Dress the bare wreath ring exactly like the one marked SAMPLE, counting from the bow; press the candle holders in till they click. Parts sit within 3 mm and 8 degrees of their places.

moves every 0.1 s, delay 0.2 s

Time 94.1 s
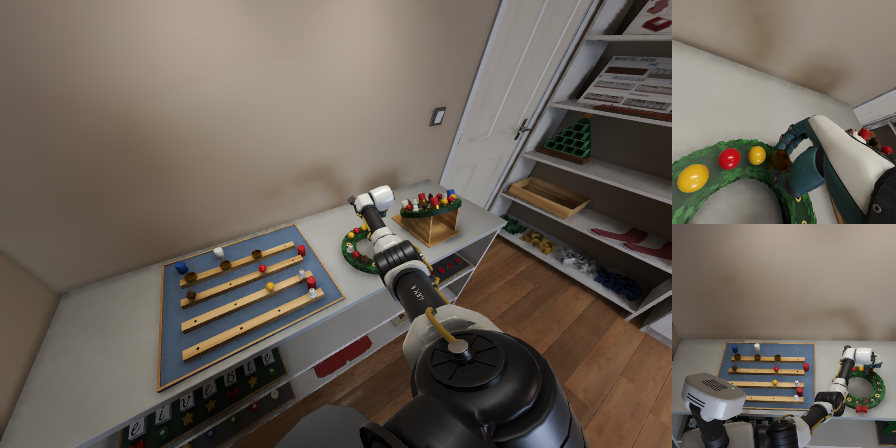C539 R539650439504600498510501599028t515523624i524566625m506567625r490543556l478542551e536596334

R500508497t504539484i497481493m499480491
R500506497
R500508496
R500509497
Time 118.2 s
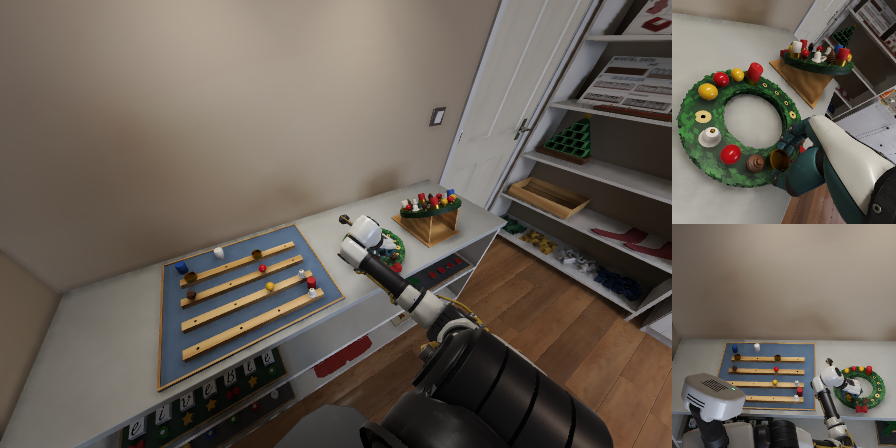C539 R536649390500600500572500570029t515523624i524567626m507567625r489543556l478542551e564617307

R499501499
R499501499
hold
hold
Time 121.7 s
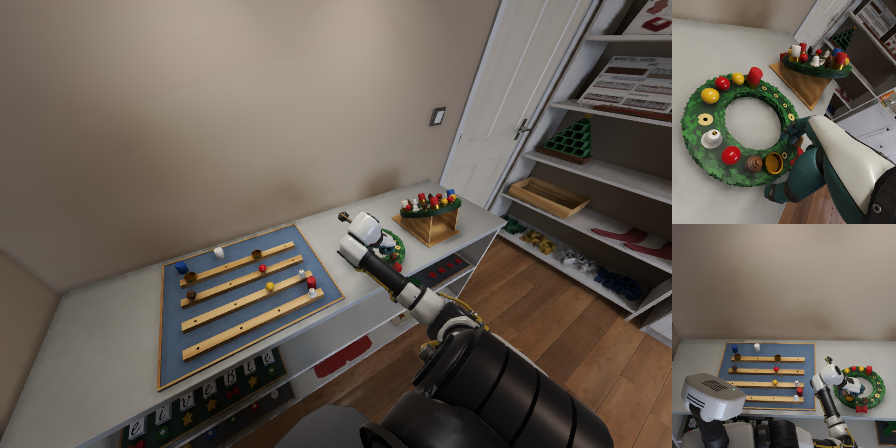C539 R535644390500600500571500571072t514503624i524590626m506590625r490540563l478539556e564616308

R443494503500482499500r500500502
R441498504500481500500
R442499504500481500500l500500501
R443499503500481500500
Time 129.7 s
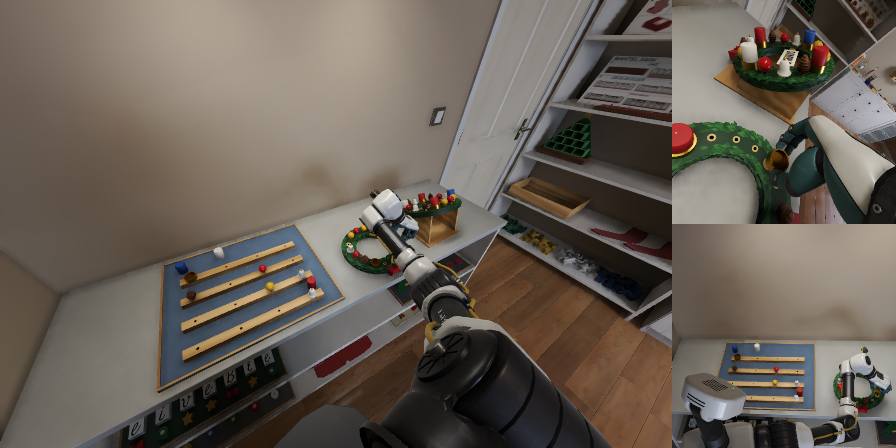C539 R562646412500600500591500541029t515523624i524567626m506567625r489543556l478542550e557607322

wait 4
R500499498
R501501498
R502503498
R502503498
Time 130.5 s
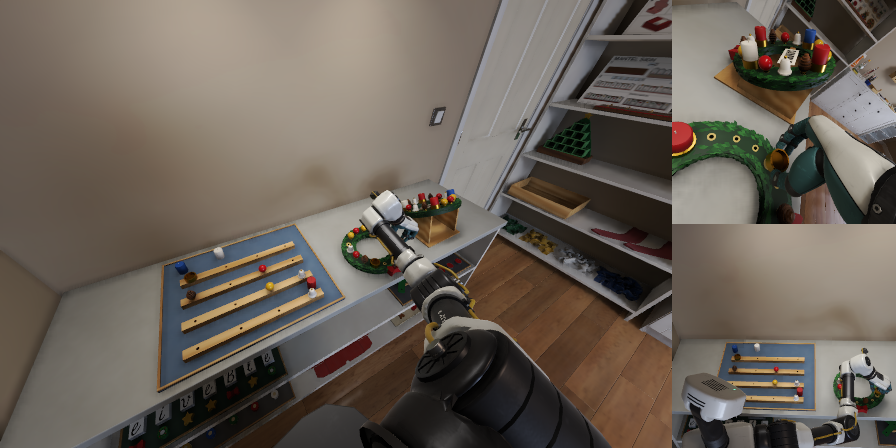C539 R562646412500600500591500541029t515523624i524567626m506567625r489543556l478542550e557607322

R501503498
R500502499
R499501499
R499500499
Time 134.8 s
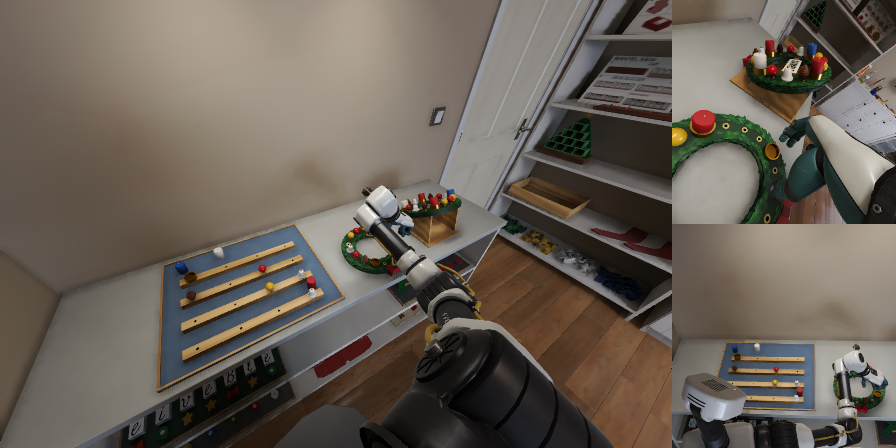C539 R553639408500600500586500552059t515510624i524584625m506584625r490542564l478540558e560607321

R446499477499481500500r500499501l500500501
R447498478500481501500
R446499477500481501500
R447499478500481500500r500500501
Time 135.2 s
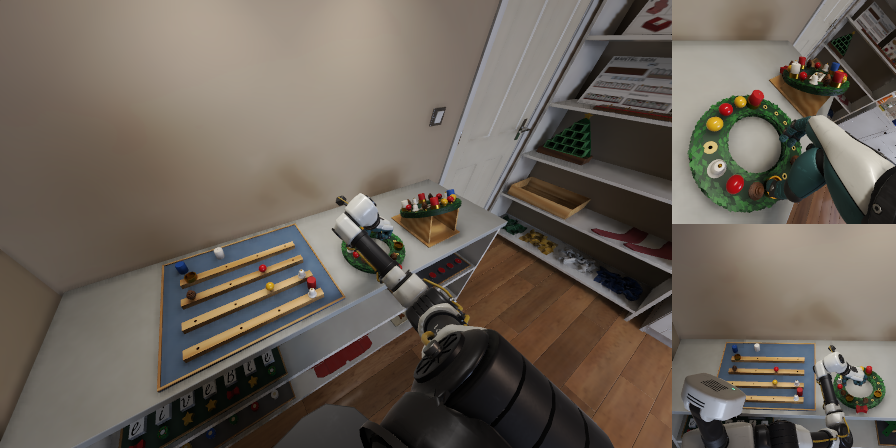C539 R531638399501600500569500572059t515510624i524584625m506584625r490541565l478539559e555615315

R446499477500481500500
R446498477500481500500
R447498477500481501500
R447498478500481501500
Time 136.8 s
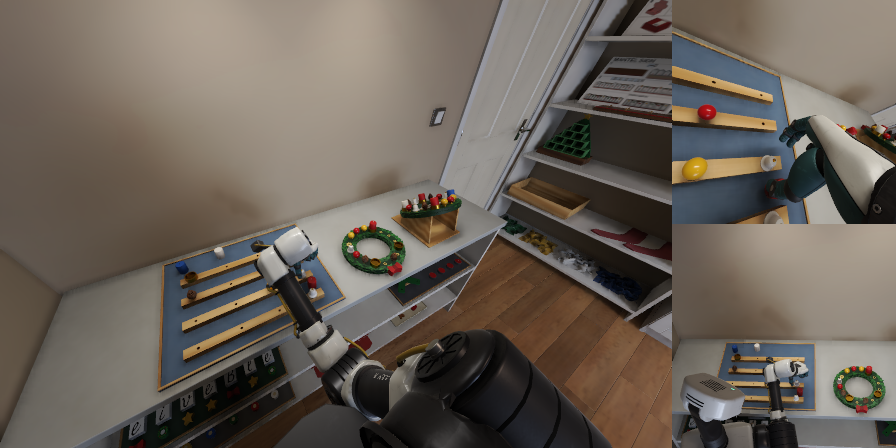C539 R473643374500600500502500600059t515510624i524584625m506584625r490541566l478540559e510632289

R498514499t500513500i500487500m500488500
R498517498i500488500m500488500
R499513498t500511500i500488500m500488500
R500508499t500509500i500489500m500488500
R500504499t500509500i500489500m500488500
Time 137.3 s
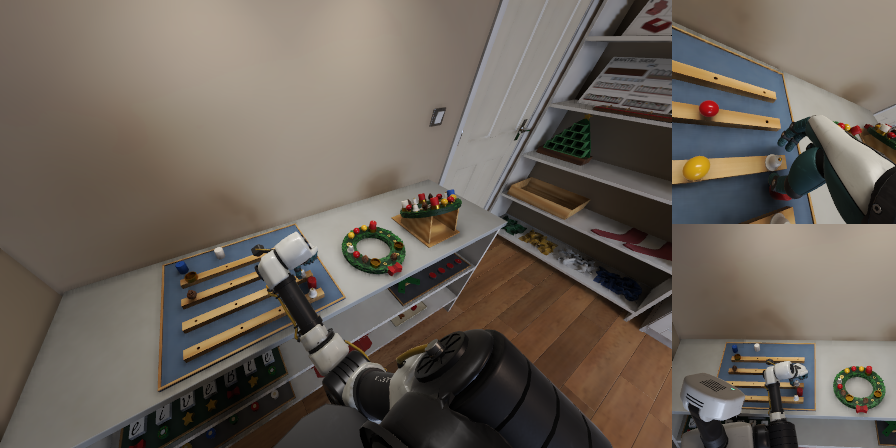C539 R472648374500600500502500600038t515520624i524573625m506573625r490541566l478540559e510632288

Rt500510500i500492500m500495500
Rt500509500m500494500
Rt500501499i499499499m500498499
Rt501506497i498496498m500494497r500500498l501500499
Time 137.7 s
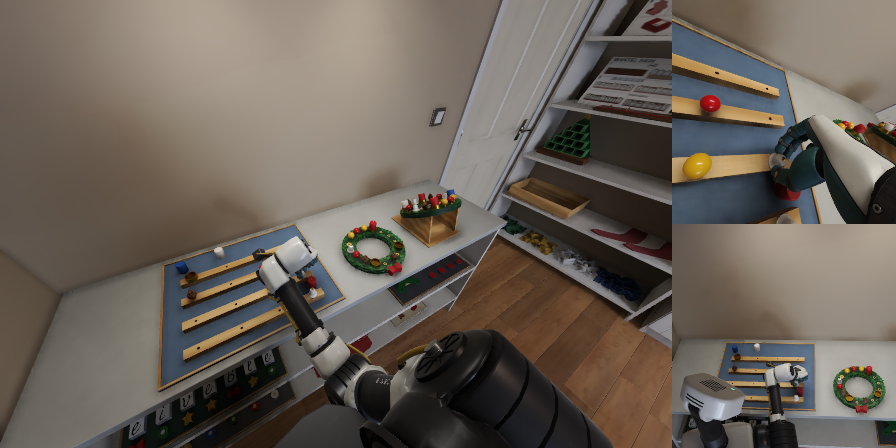C539 R472651374500600500502500600015t515530625i524560625m506560626r490541566l478540559e511633287

Rt502512495i498493497m500492495r500500497l501500497
Rt501510497i499495499m500494498
R500497499m500494498r500500497l501500497
R500491498r500500497
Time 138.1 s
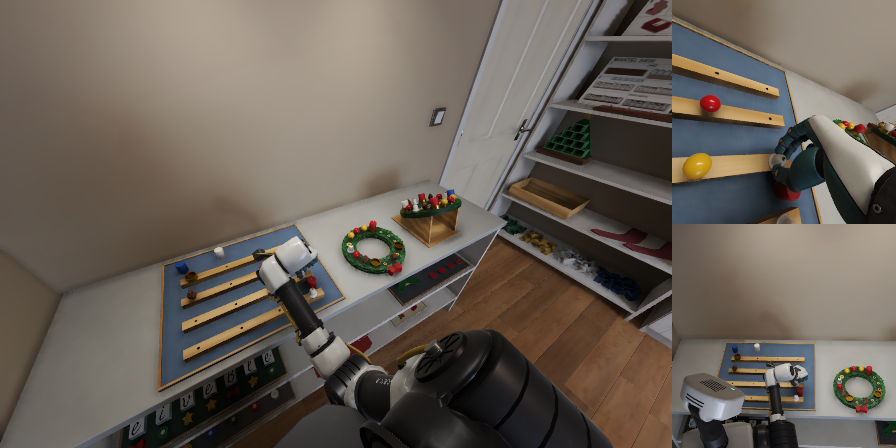C539 R472651374500600500502500600013t515531624i523559625m506560625r490541565l479540558e511633287

R500483499i499494498m500493497l500500498
R501472500t501510497r500500497l500500498
R504465502l500500498
R516465509500502500500t501511497r500501497l500501498
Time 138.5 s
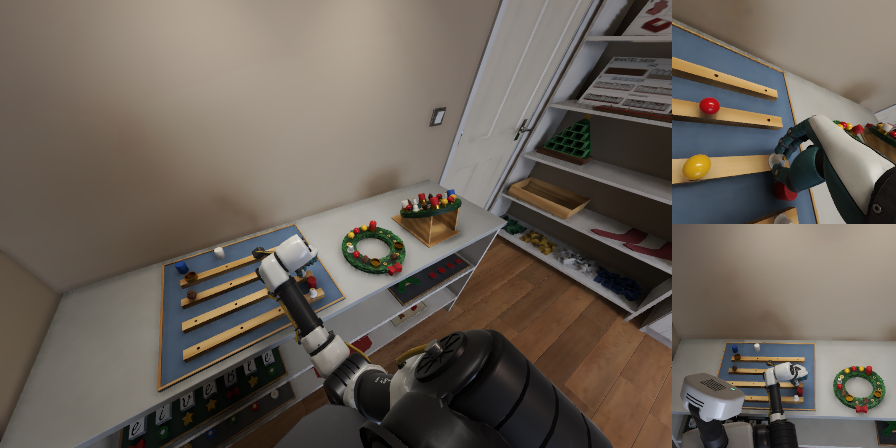C539 R472648374500600500502500600013t515532624i523559625m506559626r490540561l479540555e510633287

R530470518500504500500l500501498
R541481525500506499500r500501498
R546490529500507500500t501512496m499493496r500501498l500501499
R547497529500507500500i499494498l500501499
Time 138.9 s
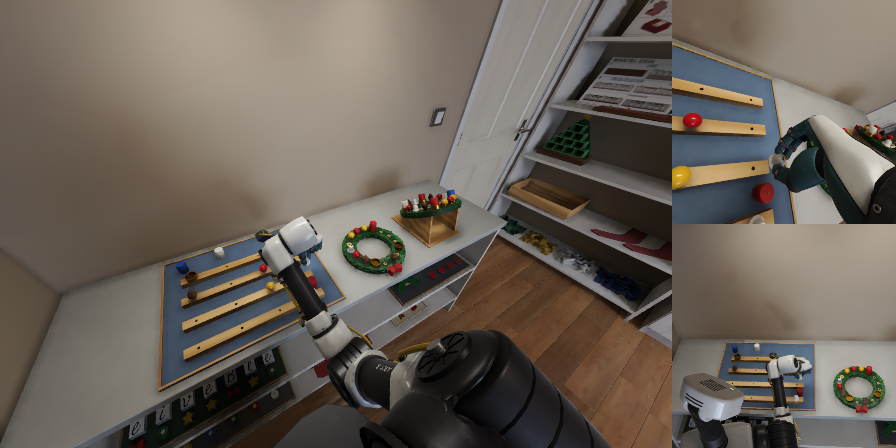C539 R478636378500600500504500600013t515532624i523559625m507559626r490541558l478541552e514630296

R547498528500507500500m499492496r500501499
R547497528500507500500r500502499
R547497529500507500500t501513497
R548498530500507500500t501513496
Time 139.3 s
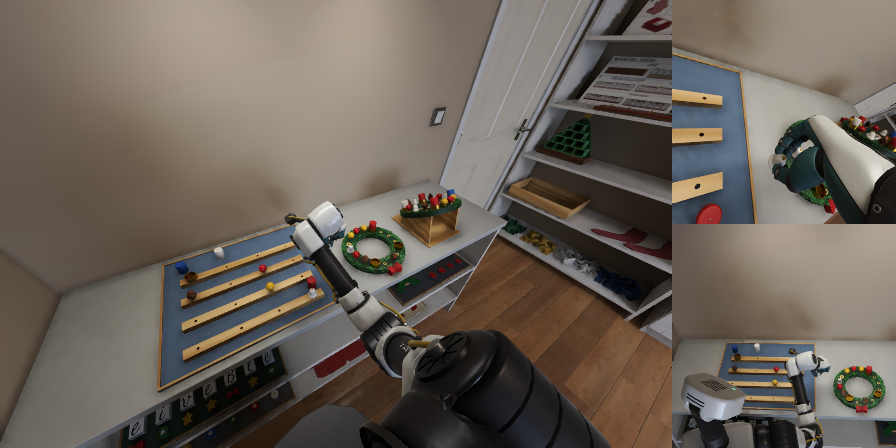C539 R496634390500600500514500599012t515532623i524559625m506559625r490542556l478542551e532625308

R548498530501507500500i499493497
R547498529501507499500
R547497529501507499500
R547497529500507500500
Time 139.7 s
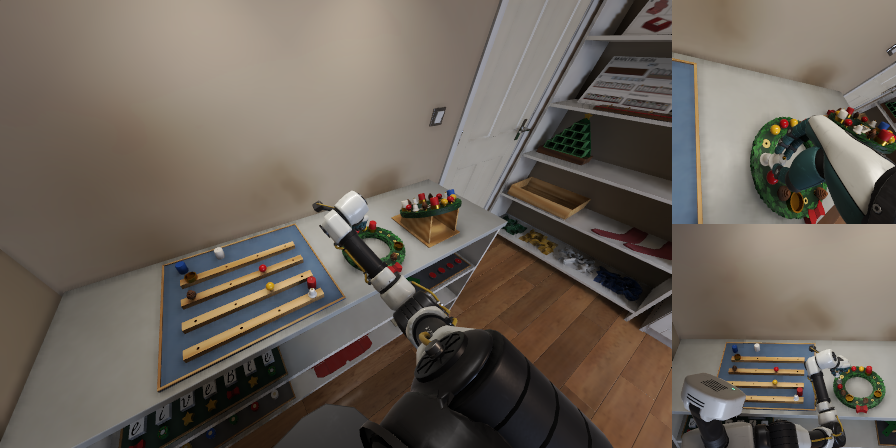C539 R515634403500600500523501597012t515532624i524559625m505559625r490543556l478542551e550616316

R548497530500508500500
R547498530501507500500
R546499529501507500500
R545501528501507500500
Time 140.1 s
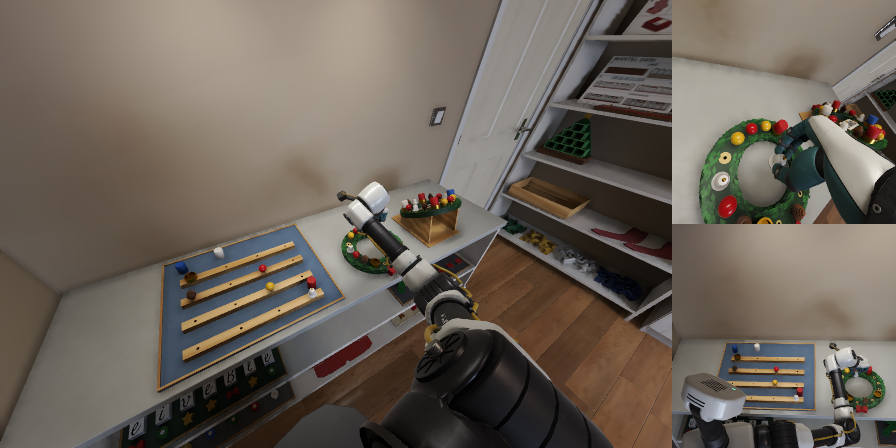C539 R534634415500600499533501594012t515532624i524559625m505559625r490543556l478542551e559607321

R542504525501506499500
R529513517501504499500
R516521509
R506522503500501499500
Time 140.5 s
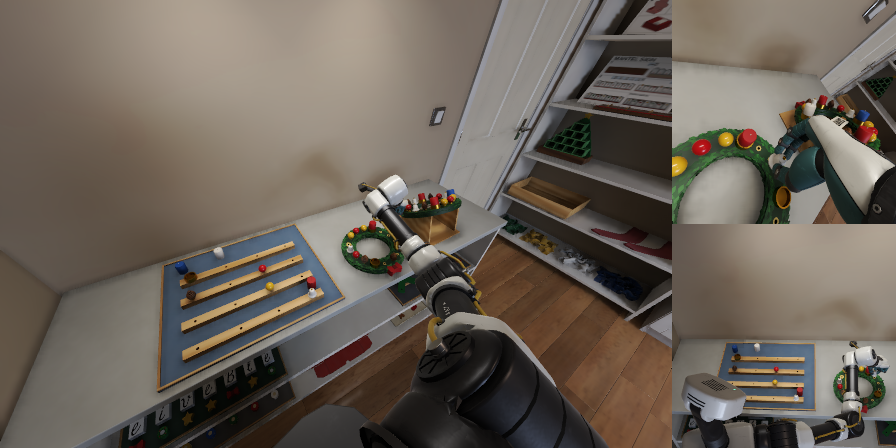C539 R552635427499600500542501591012t515532624i524559625m505559625r490543556l478542551e559601326

R501516500
R499508498
R499504497501500500500
R500500498
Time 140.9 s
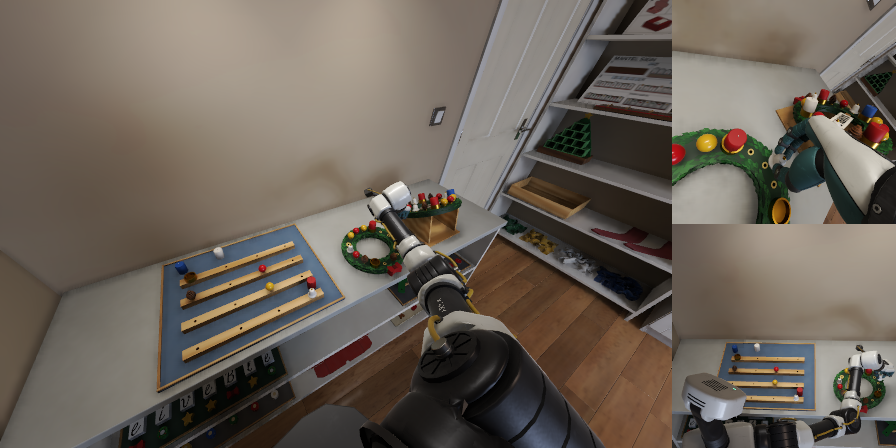C539 R556643430500600499544501590012t515532624i524559625m505559625r490543556l478542551e555601327

hold
hold
hold
hold
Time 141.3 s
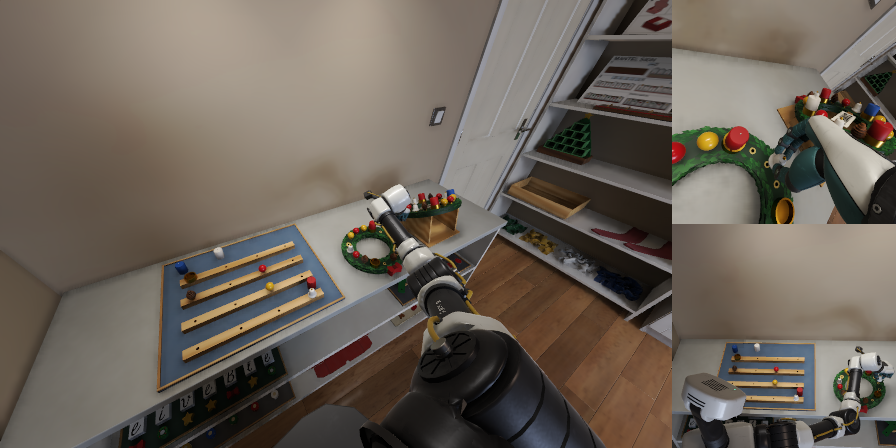C539 R556645430500600500544500590012t515532624i524559625m505559625r490543556l478542551e555602327

R499499499
R499501499
R499503499t500513496i499494498m500491496
R500503499
R500502499
R500501498
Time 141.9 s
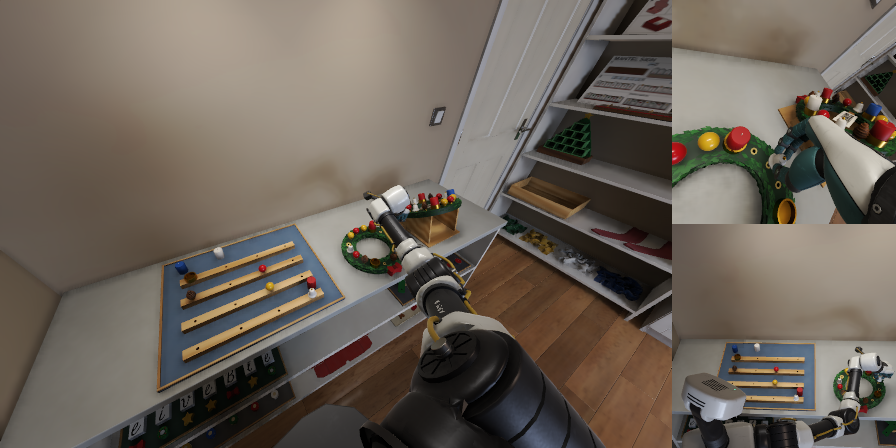C539 R556646430500600500544500590012t515532624i524558625m505559625r490543556l478542551e554602327

R500501498
R500501498
R500501498
R499502498
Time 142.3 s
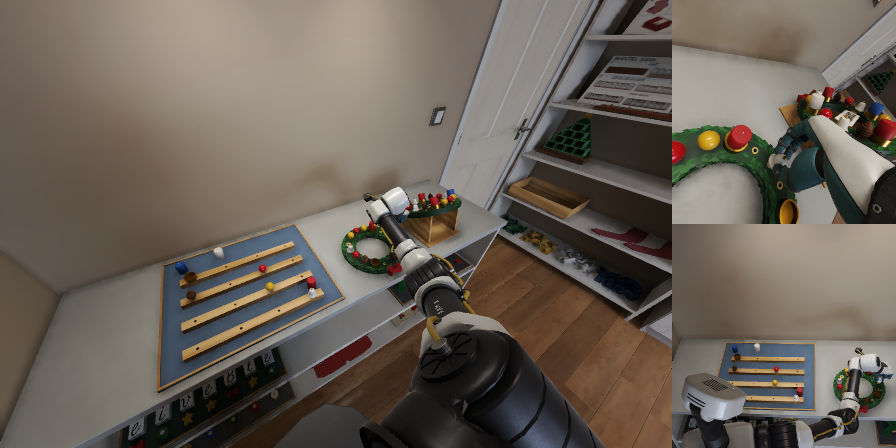C539 R556647430500600500544500590012t515532623i524558625m505559625r490543556l478542551e553603327

R500504498
R500504498
R500504499
R499503499
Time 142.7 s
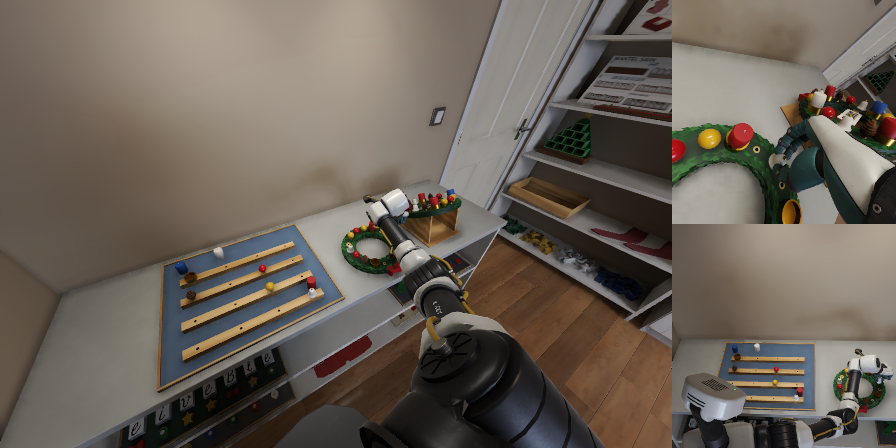C539 R556649430500600500544500590012t515532623i524558625m505559625r490543556l478542551e553603327

R500502498
R500500498
hold
hold
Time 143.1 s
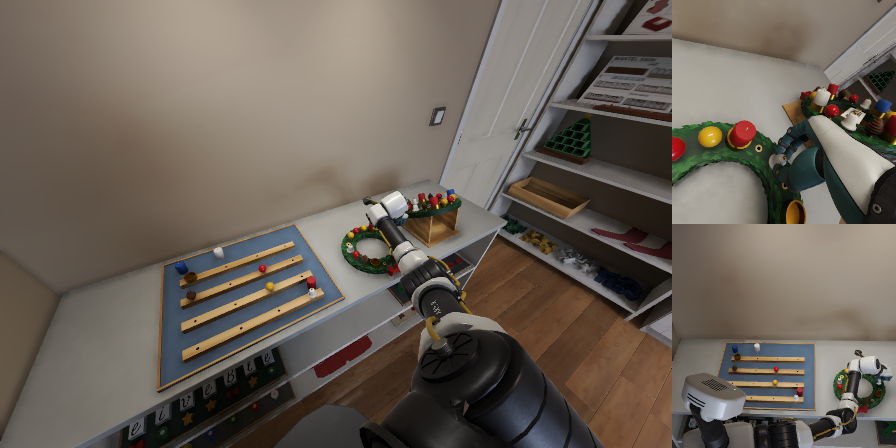C539 R556651431500600500544500590011t514532623i524558624m505559625r490543556l478542551e552604327

R500498498t501507498i499497499m500495497
Rt500501500i500499500m500499500
R500497498t500498500i500502500m500502500
R500495499t500496500i500504500m500504500
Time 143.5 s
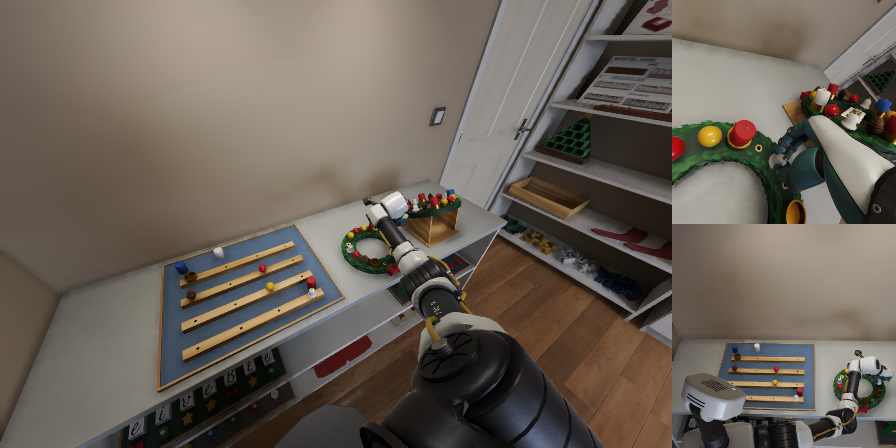C539 R556651431500600500544500590012t514532623i524558624m505559625r490543556l478542551e552604327

R500490499t500491500i500511500m500512500r500499502l500499501
R499483498t501479500i500523500m500523499r500498504l500499504
R495473496500499500500t501480501i500523501m500522500r500496505l500499503
R489467493500496500500m501514500r500498506l501499505
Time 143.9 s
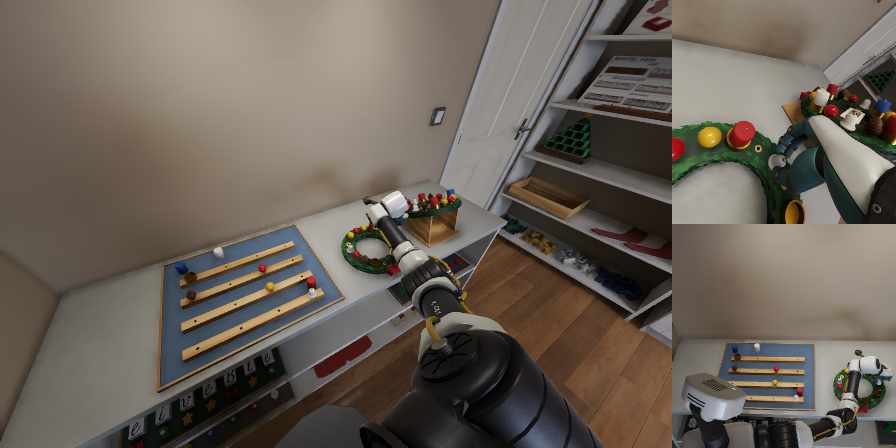C539 R556650431500600500544500590022t514527624i524563625m505565625r490543556l478541551e552603327

R474472486500491500500r500500504
R460482479500485500500r500501503l500500503
R449491475500482500500r500500502l500500502
R447495474500481500500r500500502
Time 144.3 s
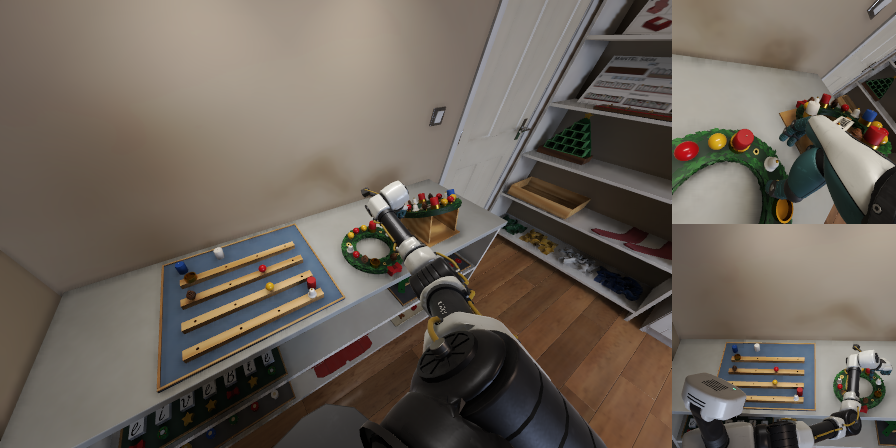C539 R551640428500600500539499592064t515508625i524586626m506586625r490540563l479540557e557602326

R446498474499481501500
R445499474499480501500r500500501l501499501
R445499474499480500500
R446499474500481500500
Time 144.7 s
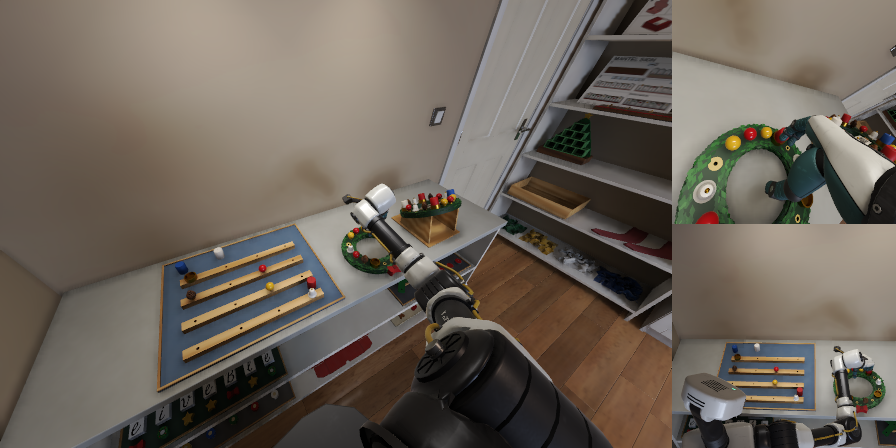C539 R531638419500600501515499599064t515507625i524586626m506586625r490541565l478540559e559607321

R446498474500481501500
R447498474500481501500
R446498474500480500500
R446498474500480500500
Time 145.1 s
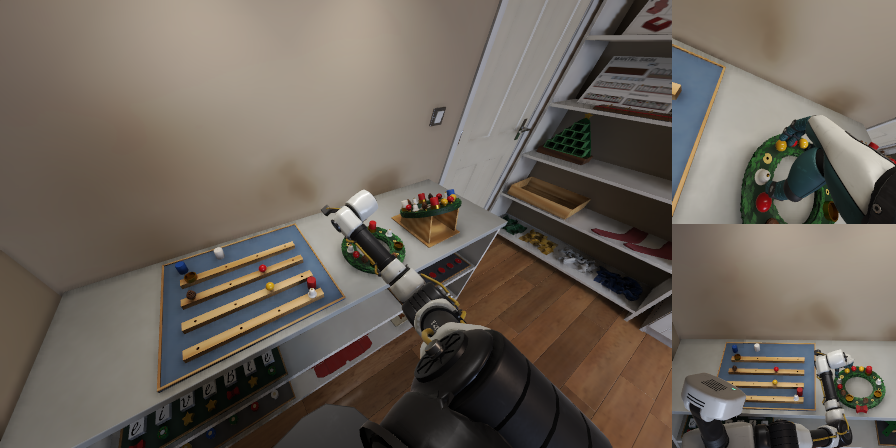C539 R510638408500600500488500599064t515507625i524586626m506586625r490540566l479539559e552614317

R446498474500481500500
R447498474499481500500
R447498474499481500500
R447498475500481501500
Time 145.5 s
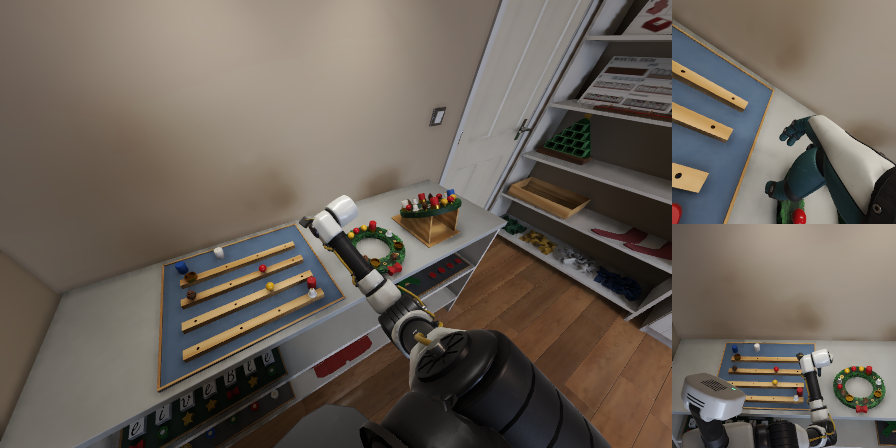C539 R489638398500600501462500592064t515507625i524586626m506586625r490540566l479539559e538621313

R447499474500481501500
R447498474500481500500
R447498474500481500500
R447498474500481500500
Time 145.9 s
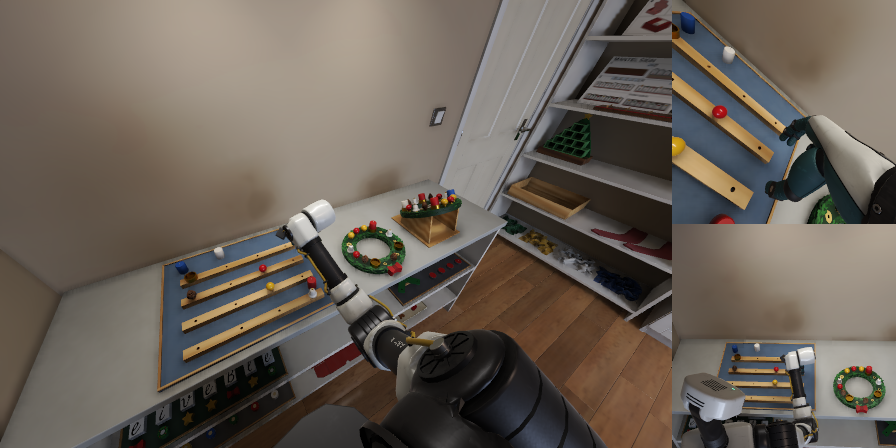C539 R468638388500600500439500579064t515507625i524586626m506586625r490540566l479539559e521624309

R447499474500481500500
R447498474500481500500
R447498474500481501500
R447498474500481501500
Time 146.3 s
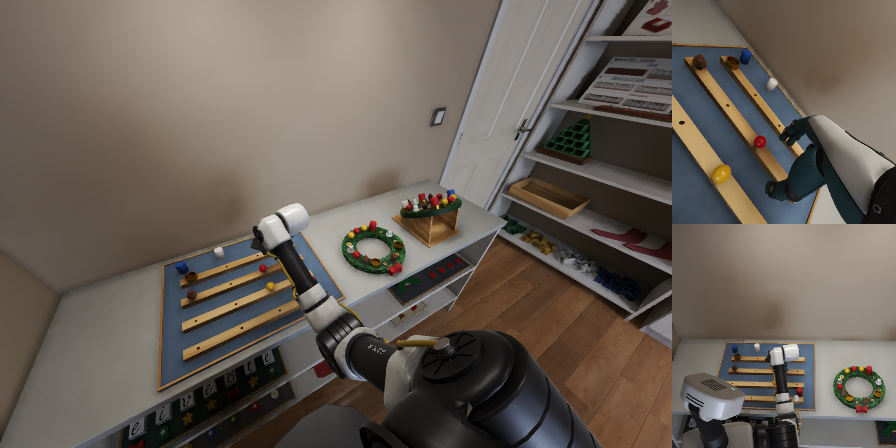C539 R447638378501600500420500560064t515507625i524586626m506586625r490540566l479539559e504623303

R447498474500481501500
R447498474500481500500
R447498474500481500500
R447498474500481500500
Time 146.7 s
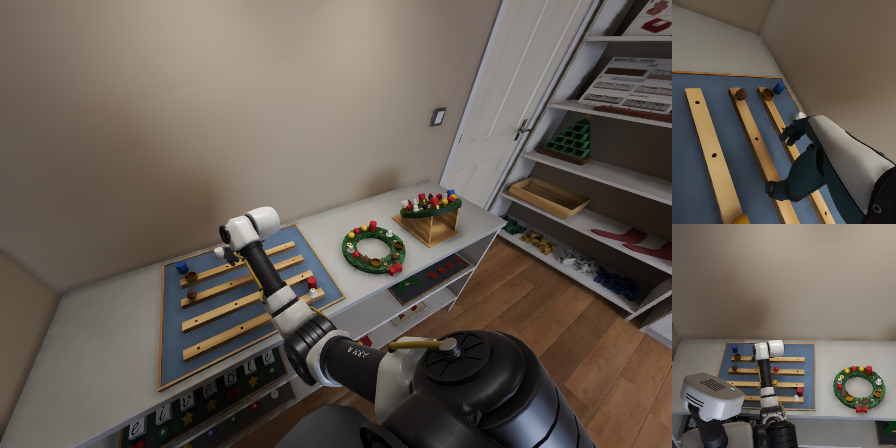C539 R426638368500600500407500537064t515507625i524586626m506586625r490540566l479539559e489617299

R448498475500481501500
R451499476500482501500
R458503479500485501500
R467507482501488501500
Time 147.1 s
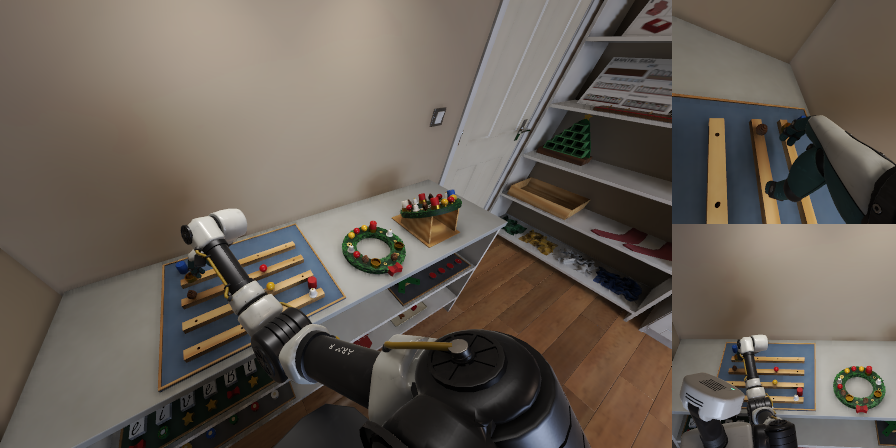C539 R405638358501600500401501511064t515507625i524586626m506586625r490540566l479539559e477607298

R480510488501493500500
R489510493500496500500
R496507497
hold
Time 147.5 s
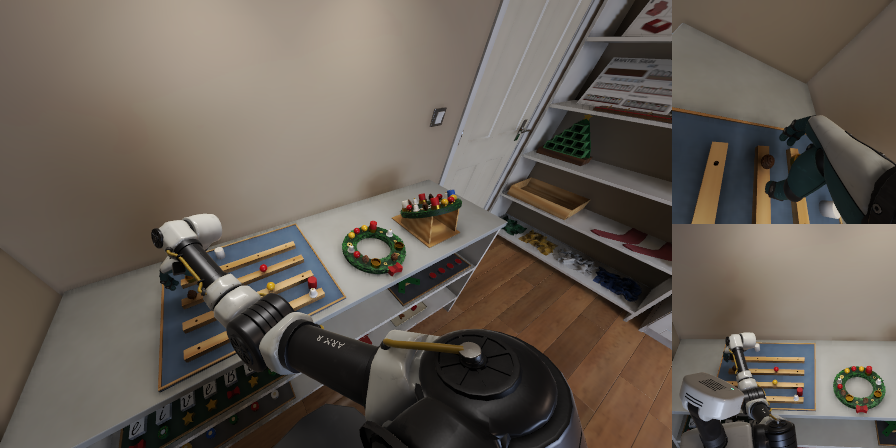C539 R391641351500600500400500494064t515507625i524586626m506586625r490540566l479539559e470598299

R501500499
hold
hold
hold
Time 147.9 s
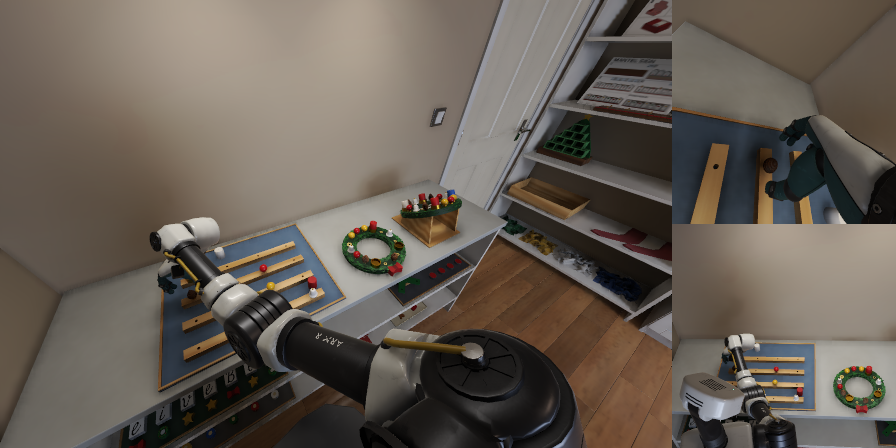C539 R390643351500600500400500493064t515507625i524586626m506586625r490540566l479539559e469597299

R501506499t500511500i499489500m500488500
R502514499
R502518499t500510500i500489500m500488500
R502514499t500510500i500487500m500488500
R501508499t500510500i500487500m500488500
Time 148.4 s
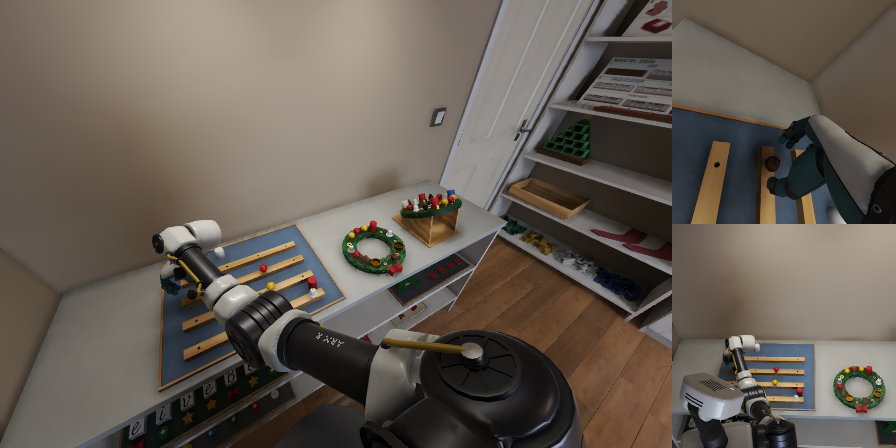C539 R391646351500600500400500493048t515515625i523578626m506577625r490540566l479539559e470597299

R500504498t500511500i500488500m500489500
Rt500510500m500494500
Rt500501499i500498499m500499499
Rt500506498i499496498m500497498
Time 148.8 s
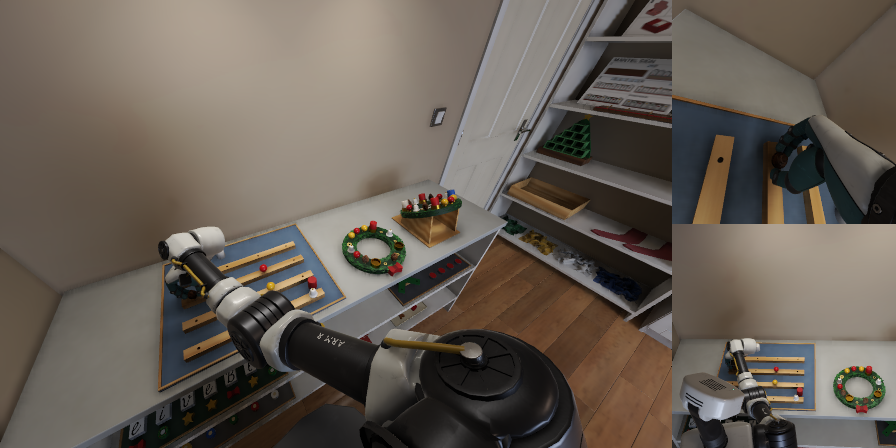C539 R391651351501600500400500493022t515526625i524563626m506563626r490540566l479539559e470598300

Rt501513496i499493498m499493497r500500497l500500498
Rt502518495i499491498m499492497
R500494499i499491497r500500497l501500497
R500486499t501518495i498490497m500491497r500500497
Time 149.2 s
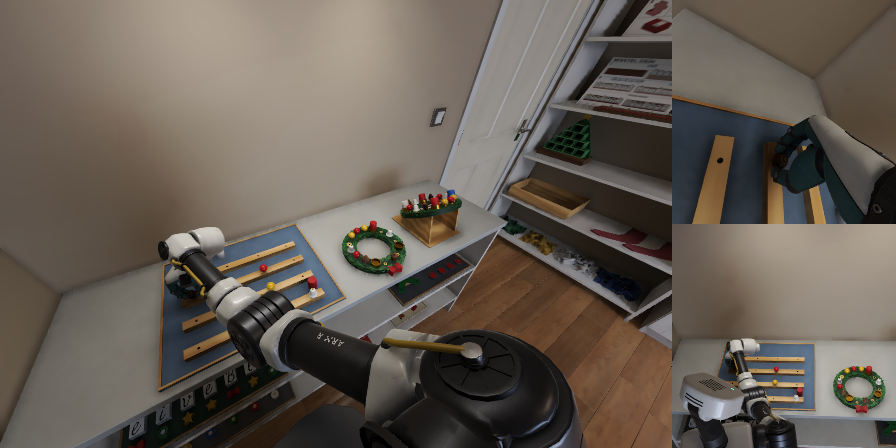C539 R391651351500600500400500493019t515528624i524561625m506562625r490540565l479539559e470598300

R501475499501501501500t501517495l501501497
R504466500i498491497r500500497
R514464505500504500500r500500497l500500498
R529467513500509499500l500500498
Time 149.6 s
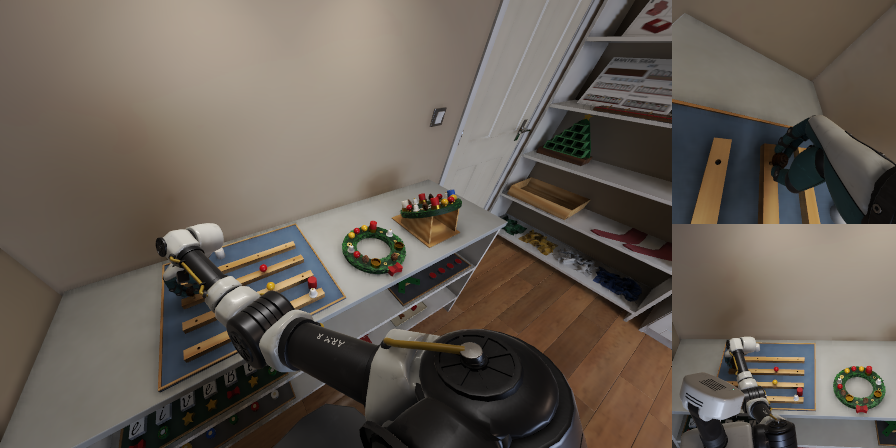C539 R391647351500600500400500493017t515529624i524560626m506561625r491540561l480539556e470598299

R542478521500514499500r499501497l500500498
R549488524500516500500
R553496526499517500500
R554499527500518500500r500501499l500501499
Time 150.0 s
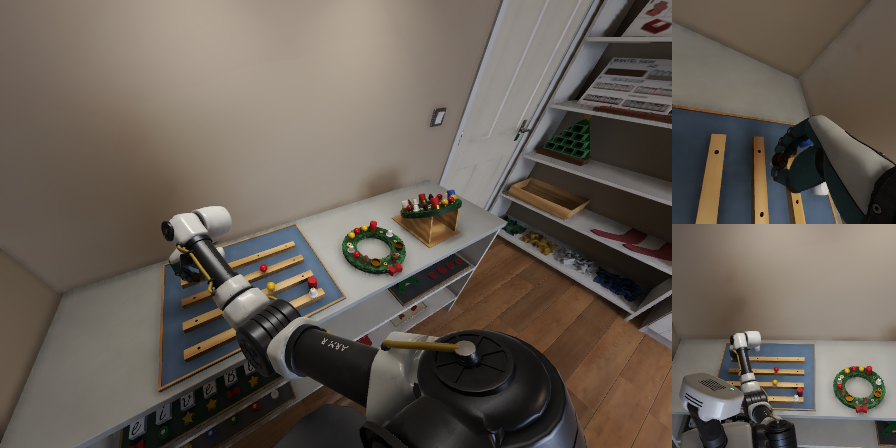C539 R401635356500600501400500504017t515529624i524560626m506561625r490540558l479540553e474604299

R552499527500518499500
R552499526500517499500
R553498526500517500500r500502499l500501499
R553498526500517500500
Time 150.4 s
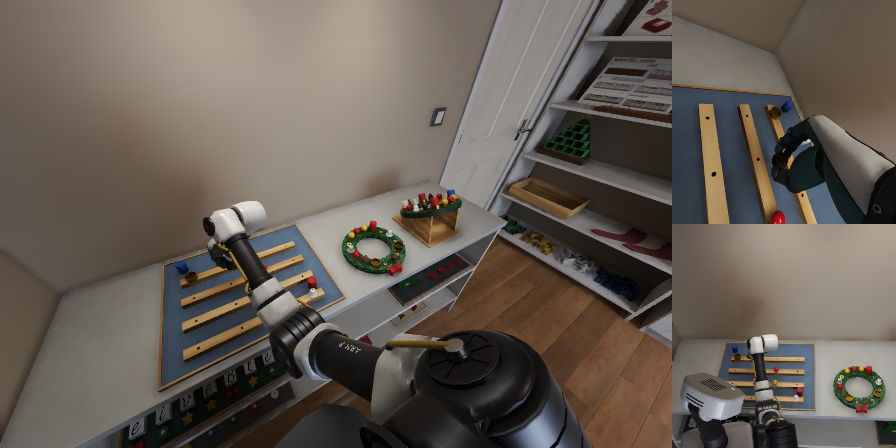C539 R421634368499600500404499528017t515529624i524560626m506561625r490541557l479541551e486614301

R553498527500518500500
R552498526500517499500
R553499526500517499500
R552498526500517500500
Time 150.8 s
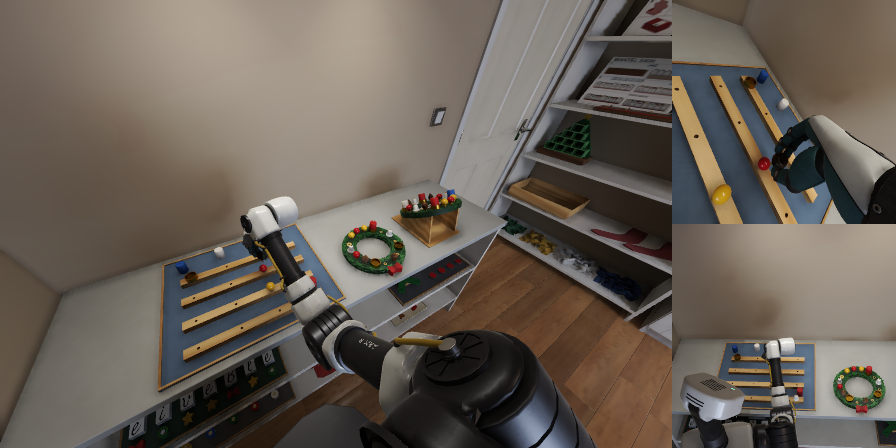C539 R442634379499600500413499550017t515529624i524560626m506561625r490543556l478542551e501619307

R553498527500518500500
R553498526500518500500
R553499526500518499500
R553498526500517499500
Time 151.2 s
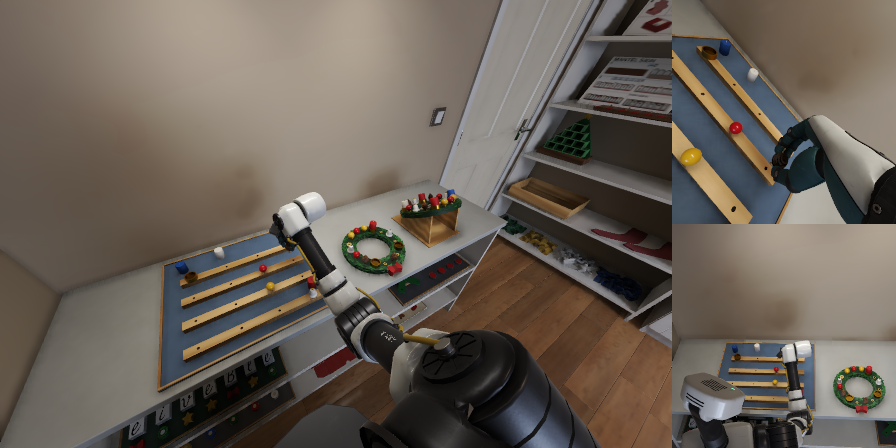C539 R463634390500600500428500569017t515529624i524560626m506561625r490543556l478542551e518620313

R553498526501517500500
R553498526501517500500
R552498526500518500500
R552498526500518500500
